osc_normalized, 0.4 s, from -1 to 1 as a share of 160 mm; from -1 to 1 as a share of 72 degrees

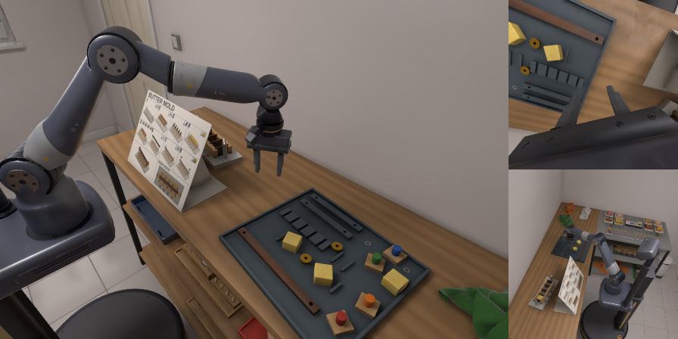R 548 -322 183, 0 0 -100, -53 85 1, 52. Base. Camera 70 -800 649, 55 61 -57, 74 -67 0

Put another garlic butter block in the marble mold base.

[-0.156, -0.624, -0.279, 0.000, -0.001, -0.119, 0.06, 0.000, 0.000, 0.000]
